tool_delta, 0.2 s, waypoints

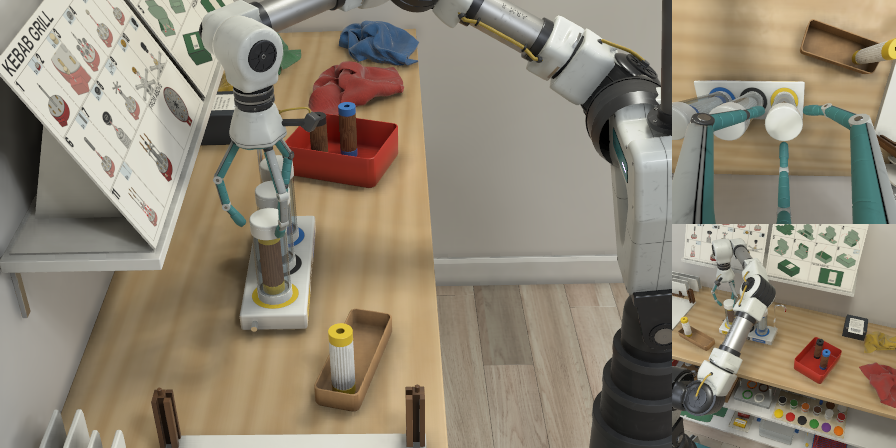R -151 855 1341, 0 100 1, -52 1 -85, 68, tips 0 -40 200, 35 20 200, -35 20 199. Base. Camera 1042, -3 54 84, 100 5 0

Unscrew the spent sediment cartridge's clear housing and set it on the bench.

R500500505500500500501i500500500m501501500 B500500500
